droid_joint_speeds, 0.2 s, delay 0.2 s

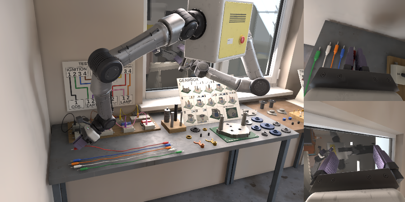R joints -33 6 -35 139 34 18 6, 282 -63 1185, 85 20 48, -52 38 76, 94. L joints 31 69 -97 89 2 -67 -31, 300 620 824, 28 74 -61, 93 -36 0, 9. Torso joints 502. Base. Camera -616 1081 1411, 65 -67 -35, -71 -70 3

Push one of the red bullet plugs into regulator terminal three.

[0.00, 0.00, 0.00, 0.00, 0.00, 0.00, 0.00, 0.00, 0.27, 0.12, 0.36, 0.62, 1.07, -0.42, -0.04, 1.00, 0.000, 0.000, 0.000, 0.00]
